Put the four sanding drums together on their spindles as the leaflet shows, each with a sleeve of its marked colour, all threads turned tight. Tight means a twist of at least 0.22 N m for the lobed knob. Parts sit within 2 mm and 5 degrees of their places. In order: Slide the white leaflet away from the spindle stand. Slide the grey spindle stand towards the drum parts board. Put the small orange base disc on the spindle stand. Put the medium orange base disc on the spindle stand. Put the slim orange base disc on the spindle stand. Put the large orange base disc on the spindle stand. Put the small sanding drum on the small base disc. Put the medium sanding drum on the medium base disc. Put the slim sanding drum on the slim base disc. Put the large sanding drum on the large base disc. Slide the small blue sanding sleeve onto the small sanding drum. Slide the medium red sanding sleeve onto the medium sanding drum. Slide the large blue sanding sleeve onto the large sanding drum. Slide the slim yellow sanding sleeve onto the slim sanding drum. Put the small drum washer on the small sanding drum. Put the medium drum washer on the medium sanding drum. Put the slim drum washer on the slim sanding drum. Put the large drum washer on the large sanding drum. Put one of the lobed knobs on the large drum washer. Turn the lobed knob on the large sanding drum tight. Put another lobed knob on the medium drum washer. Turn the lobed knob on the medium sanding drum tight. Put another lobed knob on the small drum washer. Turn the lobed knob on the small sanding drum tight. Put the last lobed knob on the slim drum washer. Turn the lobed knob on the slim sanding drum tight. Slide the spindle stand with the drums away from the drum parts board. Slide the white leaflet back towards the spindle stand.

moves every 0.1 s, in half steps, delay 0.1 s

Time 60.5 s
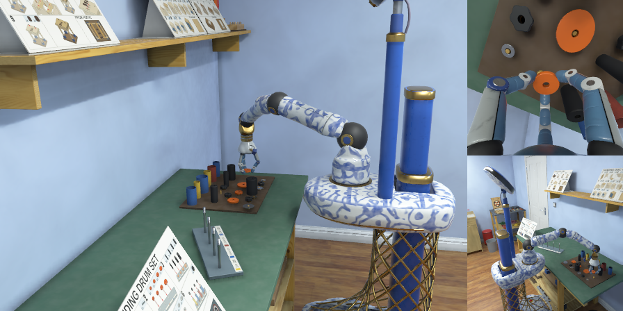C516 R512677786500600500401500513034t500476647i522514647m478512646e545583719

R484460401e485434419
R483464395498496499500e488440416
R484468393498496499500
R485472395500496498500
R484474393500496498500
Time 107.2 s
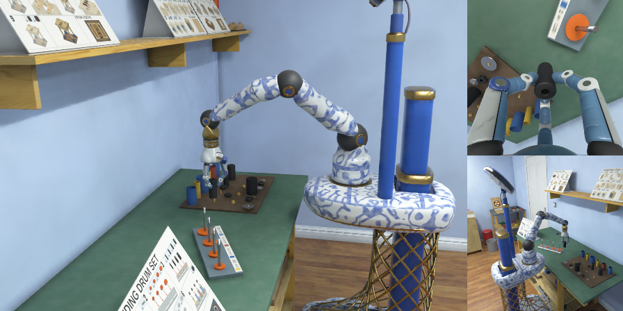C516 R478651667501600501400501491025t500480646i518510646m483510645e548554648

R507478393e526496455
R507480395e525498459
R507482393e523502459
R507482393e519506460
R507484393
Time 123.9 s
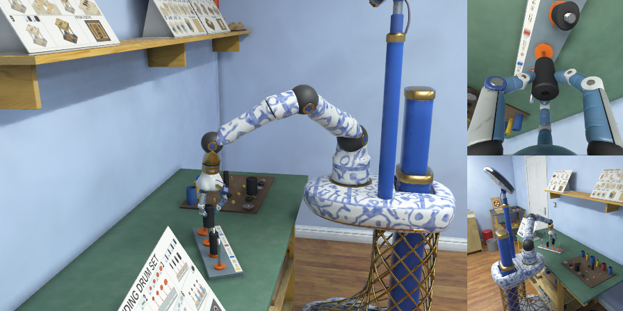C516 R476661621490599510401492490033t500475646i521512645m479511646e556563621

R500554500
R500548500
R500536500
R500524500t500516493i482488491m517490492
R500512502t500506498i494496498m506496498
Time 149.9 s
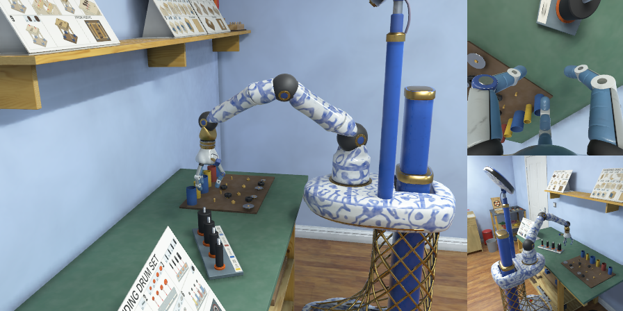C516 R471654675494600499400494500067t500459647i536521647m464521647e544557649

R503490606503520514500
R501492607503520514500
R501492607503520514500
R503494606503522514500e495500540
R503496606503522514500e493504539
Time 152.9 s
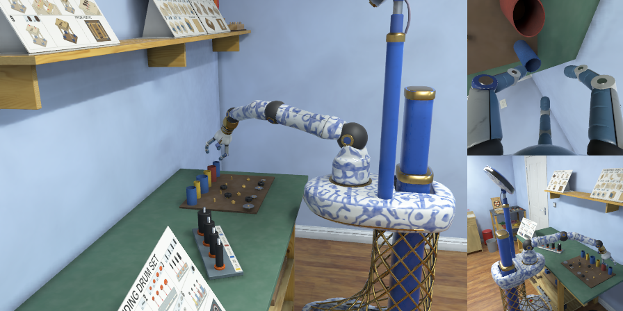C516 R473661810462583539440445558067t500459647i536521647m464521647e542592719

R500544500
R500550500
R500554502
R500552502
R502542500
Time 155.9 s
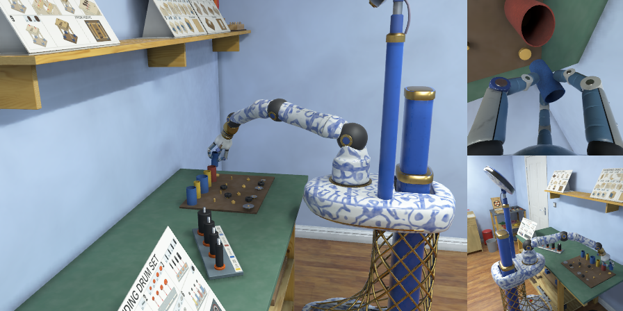C516 R473665808461583539440445557030t500481645i521511646m477512646e545591722

R503442419
R505450402i482495493
R506460396
R507468393
R507474391t500506497i482495492
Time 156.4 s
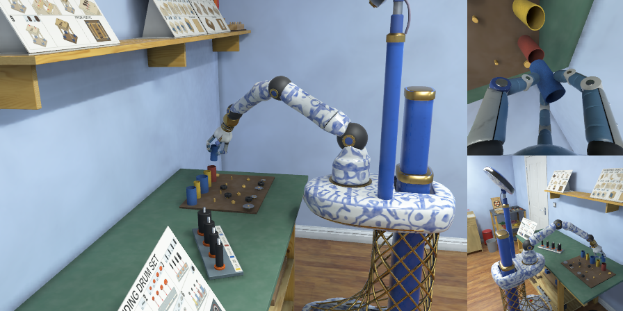C516 R474651785461583540440444557030t500482645i521512646m478512646e545566705

R505476392
R505480392i481495492
R507482391t500505498m518495493
R506484389
R504486390
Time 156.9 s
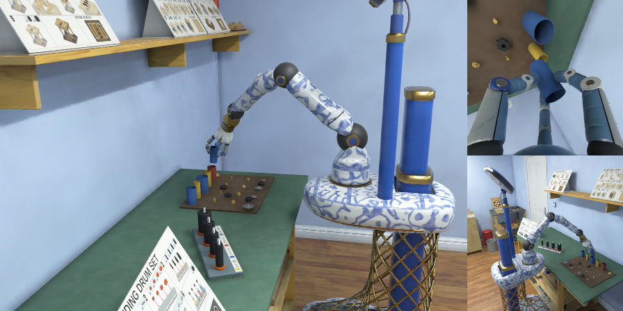C516 R475645756461583540440444557030t500482645i521512646m478512646e549551684

R504488390
R504490390m519496492
R504490390
R504492390t500504498
R506492389i482496492
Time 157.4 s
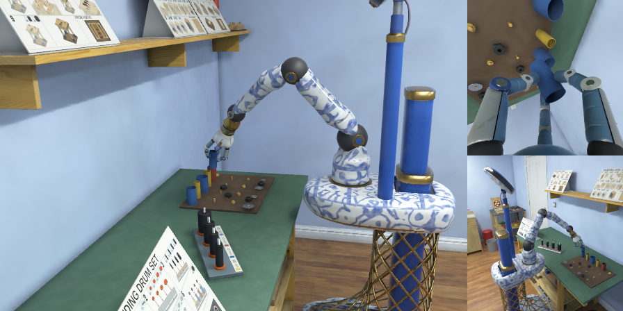C516 R477642727461583540440444557030t500482645i521512646m478513646e554545662

R506494389
R504494390
R504496390e526516405
R504498390i481496492e529520409
R504498390t500503499e533522418
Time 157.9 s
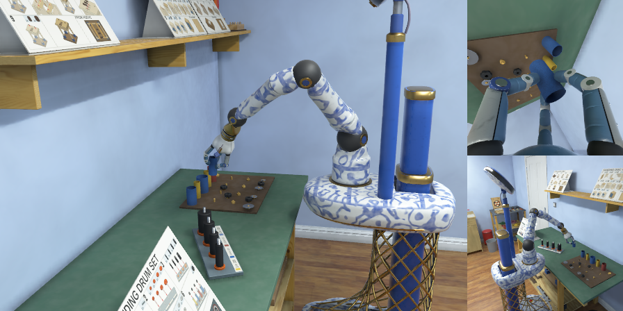C516 R478640698461583540440444557030t500482645i521512646m478513646e561545639

R505498392e537524425
R505498392m519496492e538526429
R504500390e538528435
R506500389e537530440
R507502391501500498500e536532444
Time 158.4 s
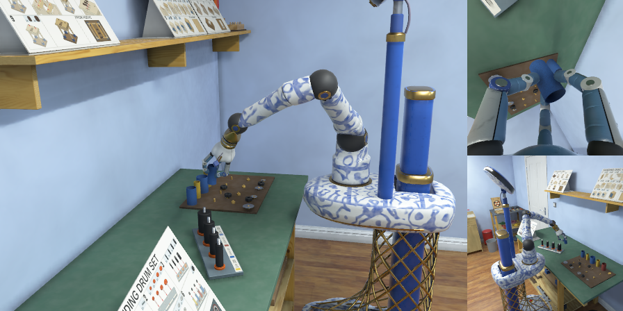C516 R479640668461583540440444557030t500481645i521512646m478513646e571551619

R505502392t500503499
R505504392
R505504392
R506504389
R504506390t500502499
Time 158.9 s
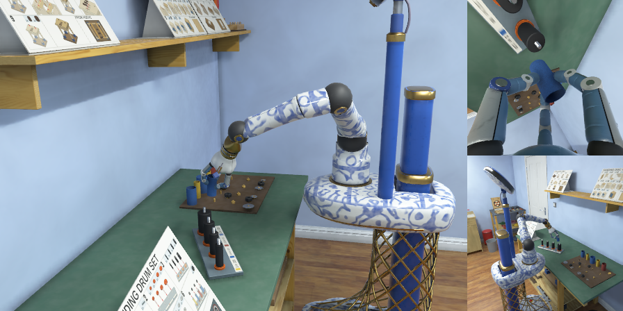C516 R480640639461582541440444556030t500481645i521512646m478513646e580560606

R505508392
R505512394i481497492
R505514394498500500500
R504516406e503544477
R503516421
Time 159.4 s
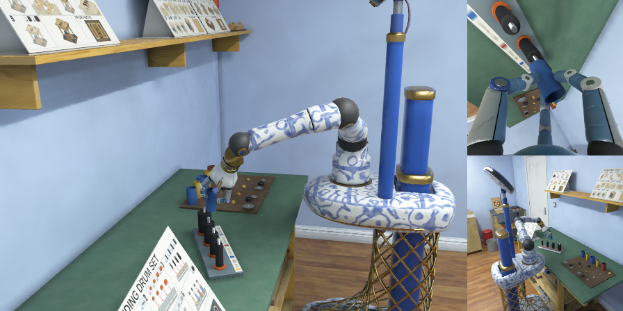C516 R482643610461583541440444557030t500481645i521512646m478513646e584571598

R503518444
R502518465
R500512484
hold
R500500502
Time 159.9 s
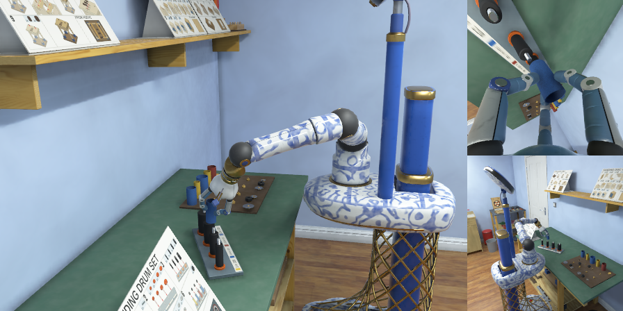C516 R482647599461583541440444557030t500481645i521512646m478513646e583578594

hold
R500498500
R501492498498500499500
R503488497495500495500i481496492
R505492495494500493500
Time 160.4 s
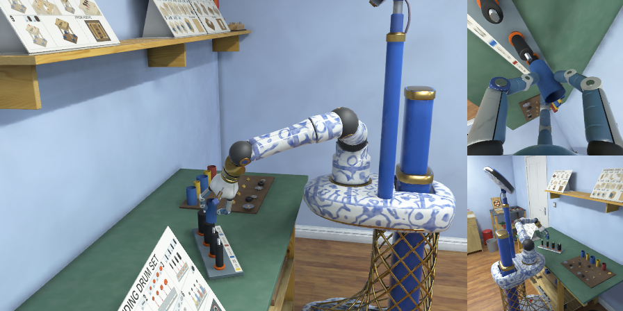C516 R482647599462583540439445557030t500481645i521512646m478513646e583578595

R503498495494500493500
R501506498494500493500
R502512500495500495500
Rt500502500
hold
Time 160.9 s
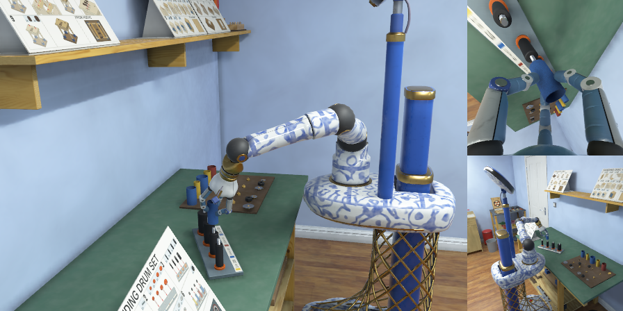C516 R483648598466587536437451560030t500481645i521512646m478513646e581575597

hold
Rt500502499
R500502500
R500510500500500498500
R499520502
R499528502498500499500
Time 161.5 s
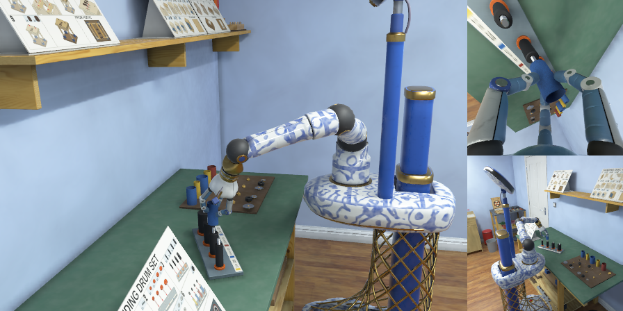C516 R483649598467587536436452560030t500481645i521512646m478513646e580575597

R500532500498500499500
R500526500498500499500
R500520500
R500514500
R500512500
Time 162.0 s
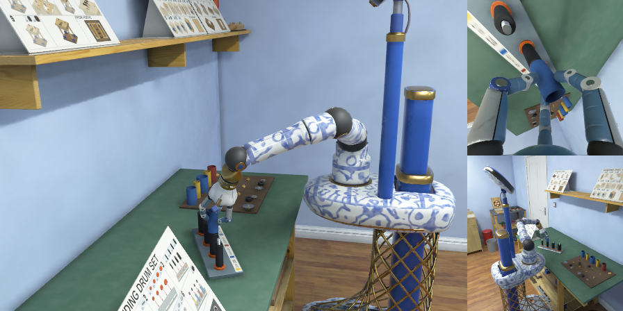C516 R483656598468588534436453561030t500481645i521512646m478513646e579578596

R500512500
R502516501
R500526502
R498534500
R500546500
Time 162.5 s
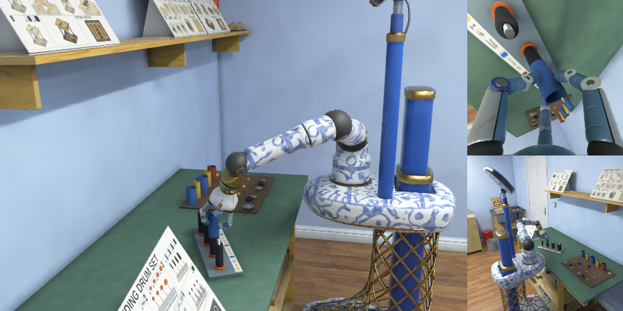C516 R483660598468588534436453561030t500481645i521513646m478513645e578580596

R498556500
R500552500
R500548500m520496492
R500536500e497524495
R500522500t500501500i486495495m514495495e501518496
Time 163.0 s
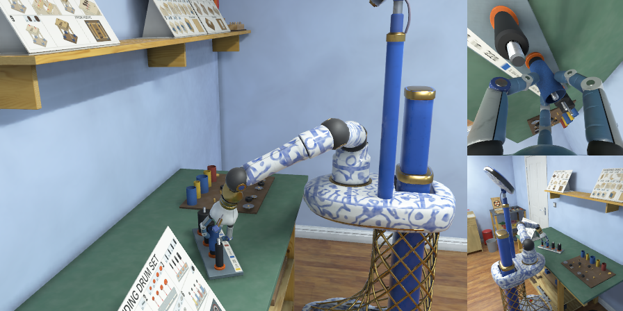C516 R483673598468588534436453561031t500481645i521513646m477513645e576586594

R500510500i495499499m505499499
R500504500t500499500i500501500m500501500
Ri501501500m500501500
Rt500498500i501501500m499501500
Rt500497500i501501500
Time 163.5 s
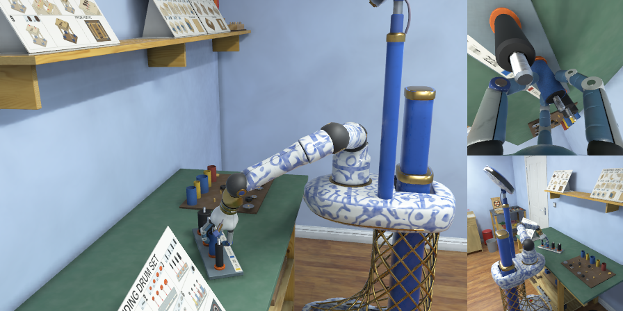C516 R483676598468588534436453561034t500480645i523513646m475514646e576589594

Rt500492500i505503499m496503499
Rt500488501i508505500m492505500
Rt500490501i506503500
Rt500494501m497502501
R500496500t500497500m501500500
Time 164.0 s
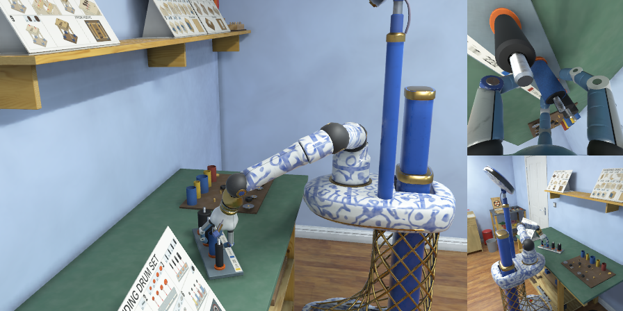C516 R483676598468588534436453561052t500468646i529518646m469518646e576589594

R500482500m502499500
R500466500t500499500
R500454502
R501446504t500496500i503502500m497501500
R498446519t500493500i506503500m494503500
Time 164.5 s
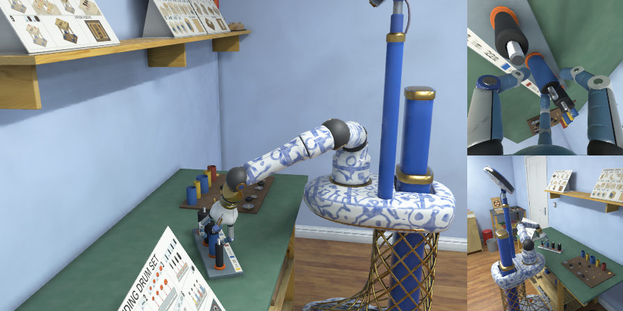C516 R483671598468588534436453561054t500465646i530518646m469518646e577585594

R497450538
R494458567
R493464590
R492472603e492456525
R492476609500500498500e486458528
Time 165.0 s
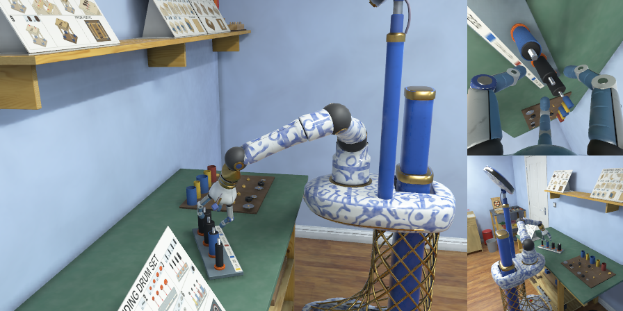C516 R482658608468589534436454561067t500459646i536520646m464520646e578573599

R492480611
R491484613
R490488612500498500500
R490490612
R492492613
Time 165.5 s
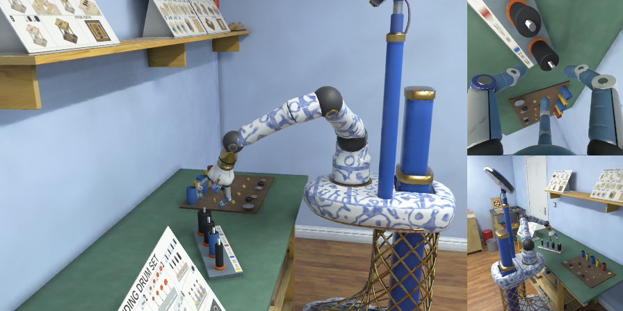C516 R480653640468589532435455561067t500458646i536521646m464521646e572562609

R492494611500500498500
R492494611
R490494612
R491496613500498500500e462482563
R491496613
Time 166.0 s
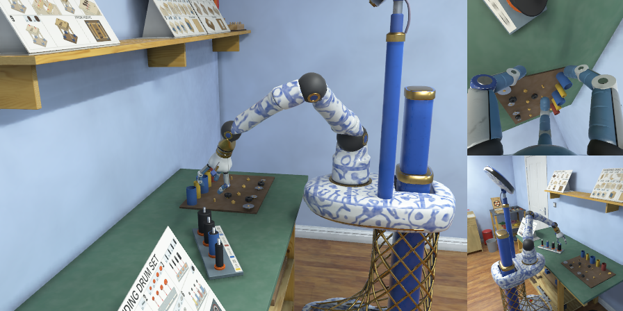C516 R478651667469590532434456561067t500458646i536521646m464521646e562553625

R492498613
R492498611498500499500
R492500611
R491500613498498500500
R490500612
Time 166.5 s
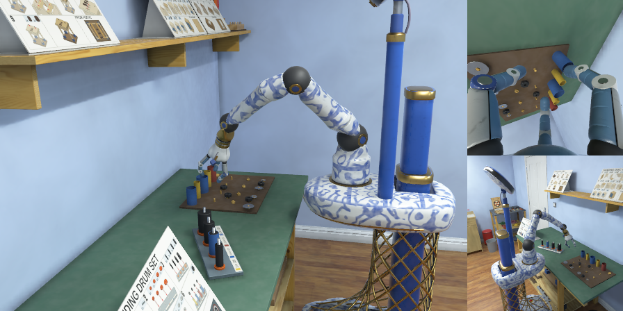C516 R475651700470591530433458561067t500458646i536521646m464521646e552550644

R492500611500498500500
R492502611
R491504613e473522576
R491506613498498500500e473526576
R492506611e476530580
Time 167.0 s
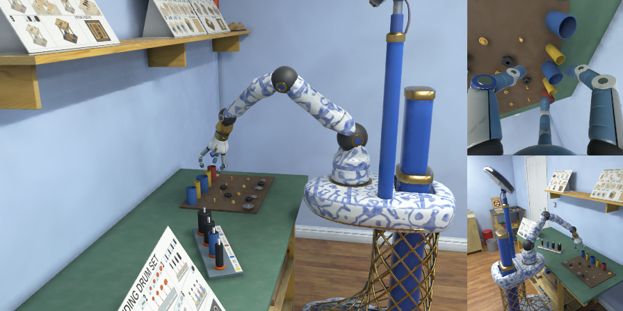C516 R473652727470591529432459560067t500458646i536521646m464521646e545553666

R492506611
R492506611500500500500
R490508612
R490512612498498500500
R490514612
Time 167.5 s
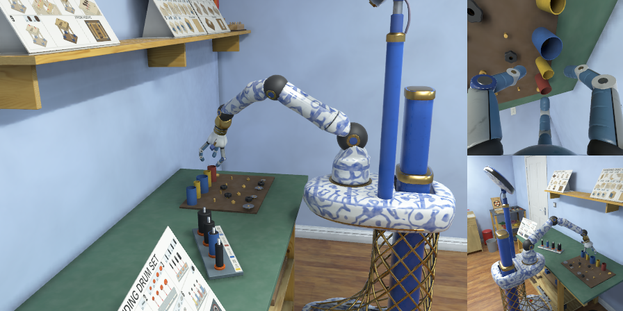C516 R471654757471592527431460560067t500458646i536521646m464521646e539564688

R492516609
R491518597
R493520582
R496520559
R496520536
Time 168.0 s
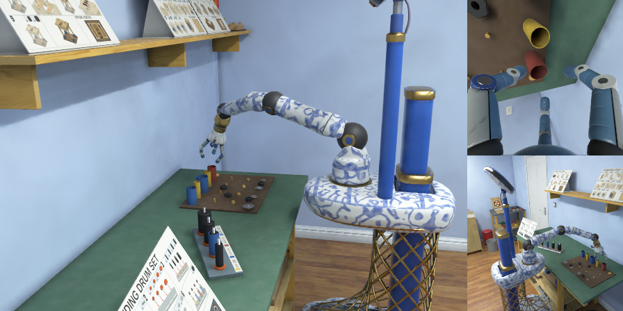C516 R469659787471592526430462560067t500458646i536521646m464521646e540583711

R496514515
hold
hold
hold
hold
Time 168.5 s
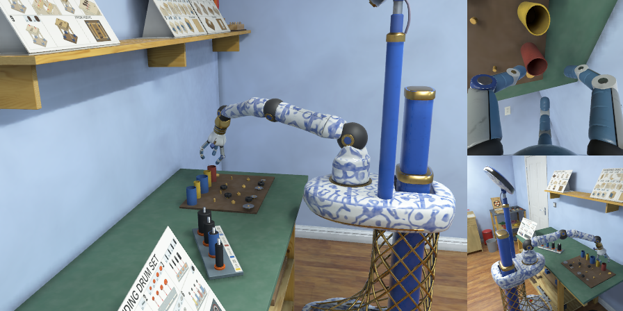C516 R469662792471592526430461560067t500458646i536521646m464521646e541589716

R500510500
R500524500
R500540500
R500548500
R500550500
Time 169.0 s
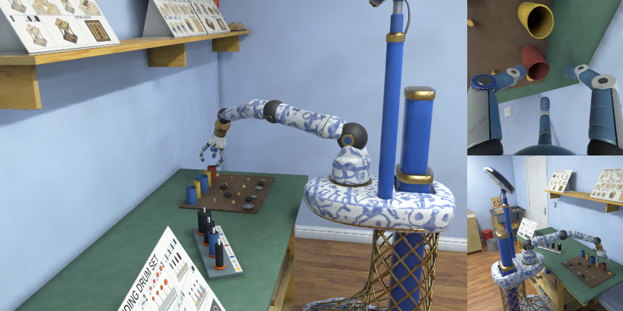C516 R468667791470592526430461560067t500458646i536521646m464521646e540591716

R500546500
R502538500
R500526500t500503500i498499500m502499500
R500514500t500508500i493496500m507496500
Rt500512500i490494500m510494500
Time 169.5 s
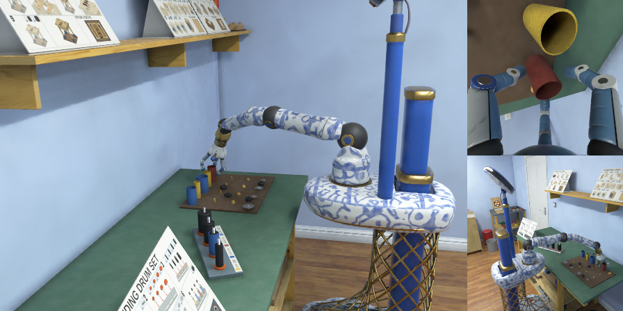C516 R469678791471592526430461560067t500459646i536520646m464521646e540598717

Rt500512500i490494500m510495500
R500498500500498500500t500504500m507496500
Rt500504499i495497499m505497499
Rt500508497i490495496m510494496
Rt500513495i484492493m515492493
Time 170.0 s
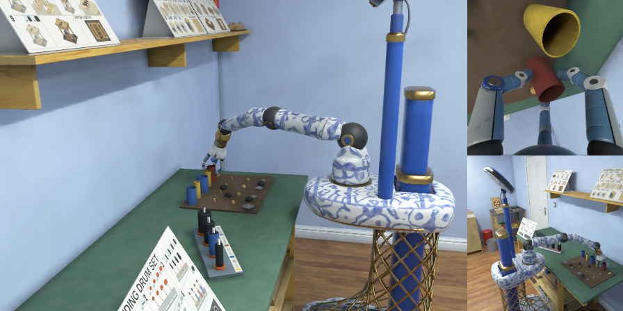C516 R468678791470592526430461559043t500471647i526514646m474515647e540598717

Rm515492494
R500496500i486493494
R500484502
R500468500
R500454500
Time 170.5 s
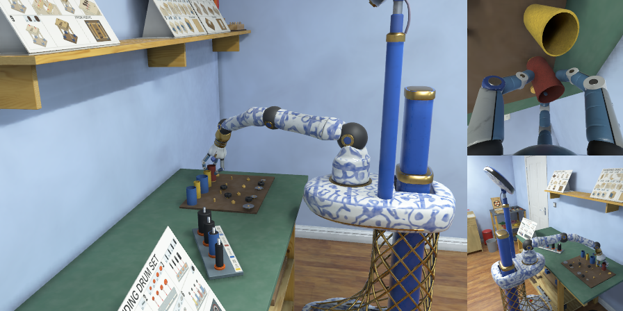C516 R469678791470592526430461559039t500473646i524513645m475514645e540597717

R500446498
R501436487
R502432473e493442465
R501432446
R504438425
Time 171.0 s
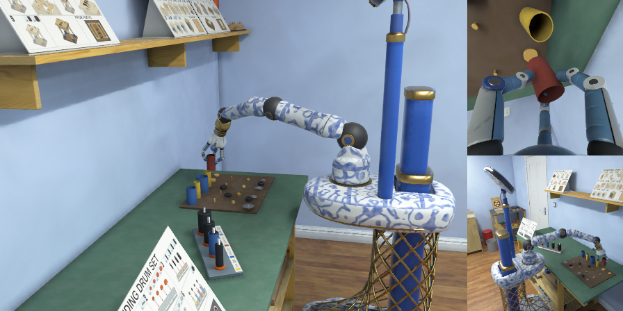C516 R469664790470592526430460559039t500473646i524513645m475514645e540586713

R506446408
R506456400
R506464396
R506470396
R505474394
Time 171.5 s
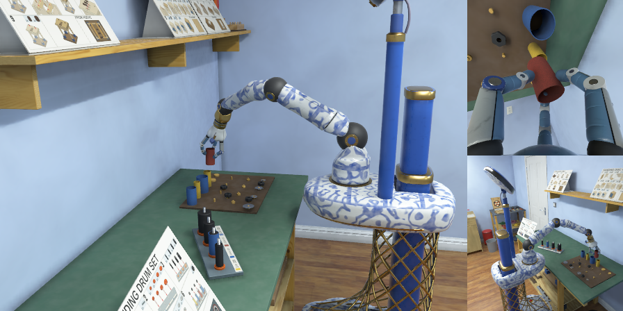C516 R470649765469592526430460559039t500473646i524513645m475514645e541563692

R507480393e515458418
R507482391
R505484392
R505486392
R505488392
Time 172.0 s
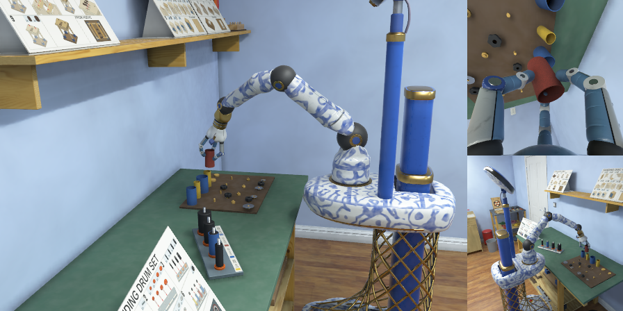C516 R471643737470592526430460559039t500473646i524513645m475514645e546551671

R507490391
R507492391
R505494392
R505494392e528498427
R507496393
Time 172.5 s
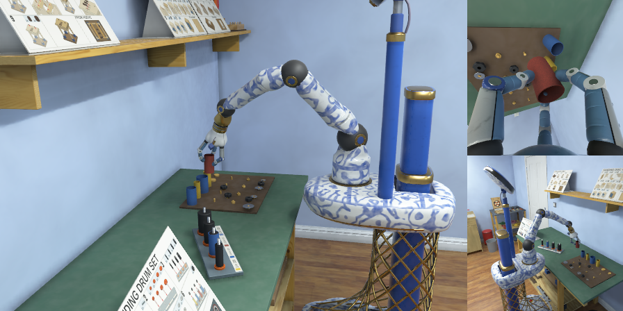C516 R472640711470591527430460559039t500473646i524513645m475514645e554546653

R507496391
R507498391
R505500392
R505500394
R505500392
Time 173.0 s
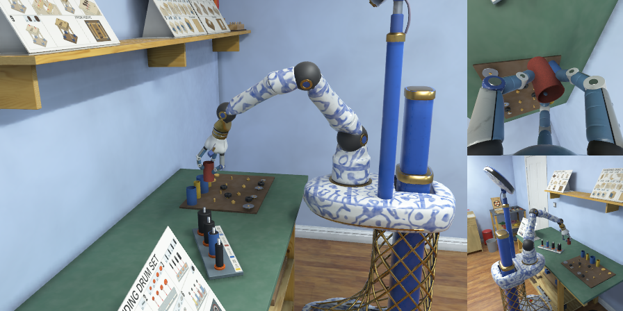C516 R474639680470591527430459559039t500473646i524513645m475514645e561547636

R507502391
R507506391
R507508393e524526445
R505508394
R505510394500500500500
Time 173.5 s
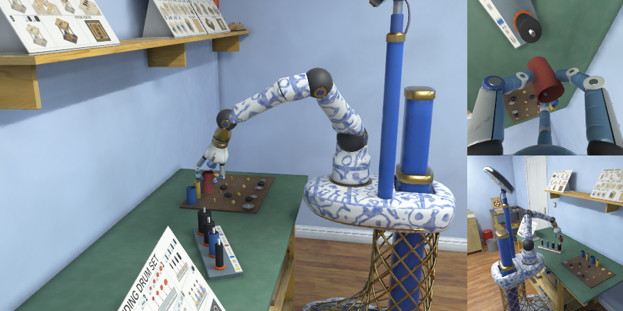C516 R475640651470591527430459559039t500473646i524513645m475514645e569551621

R506514396
R504516408
R504518423
R503520446
R503520468
